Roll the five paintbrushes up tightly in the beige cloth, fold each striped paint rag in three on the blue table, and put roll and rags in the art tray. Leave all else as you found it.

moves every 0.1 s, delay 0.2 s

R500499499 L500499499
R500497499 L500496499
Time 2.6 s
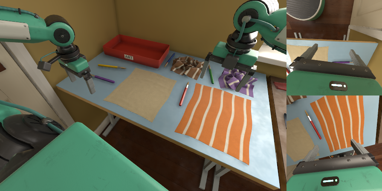C547 R567584338500600500582500443110e622539264 L439596349501600500418500557110e368513295 E535547

R500490498e499492501 L500490499e500492502
R500482498e500483501 L500482498e500483502
R500474498e499476501 L500474498e500477502
R500472498e499476501 L500471498e500477501
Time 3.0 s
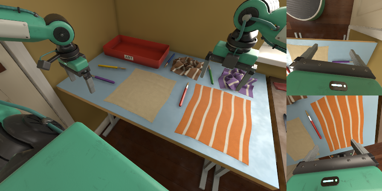C547 R567584338500600499582500443110e622539264 L439596349501600500418500557110e368513295 E535547

R501472499e499476501 L500472499e500477501
R501474499e499477501 L501474499e501478502
R500478499e499479501 L501478499e501480503
R500482498e499481501 L500482499e500481503
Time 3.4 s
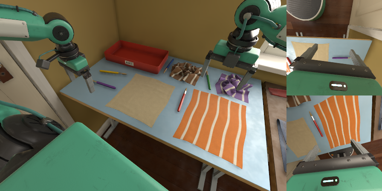C547 R568582338500600499582500443110e622540264 L439595349501600500418500557110e367514294 E535547

R500488498e500486501 L500488499e500484505
hold
hold
hold
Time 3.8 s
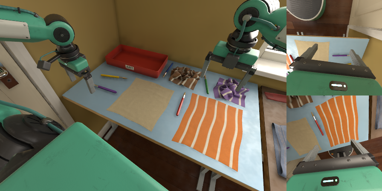C547 R567584338500600499582500443110e622539264 L439596349501600500418500557110e368513295 E535547

hold
hold
B501500502
B505498511
